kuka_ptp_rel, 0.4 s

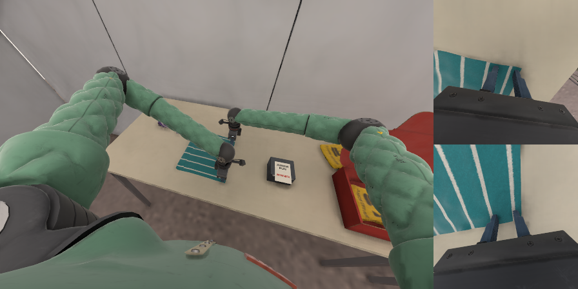R joints 76 14 -102 84 77 -74 -19, 769 115 13, 0 0 -100, 100 5 0, 32. L joints 86 38 -123 127 64 -64 10, 510 103 13, 0 -1 -100, -100 -5 0, 32. Torso joints 756. Base. Head 17 49. Camera 139 26 712, 62 19 -76, 30 -96 0

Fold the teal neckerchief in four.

R: PTP_REL {A1 -0.05, A2 0.05, A3 -0.02, A4 0.05, A5 -0.08, A6 0.02, A7 0.00}
R: GRIP(29.4)
L: PTP_REL {A1 0.05, A2 -0.31, A3 0.00, A4 -0.30, A5 0.40, A6 -0.31, A7 -0.11}
L: GRIP(29.0)
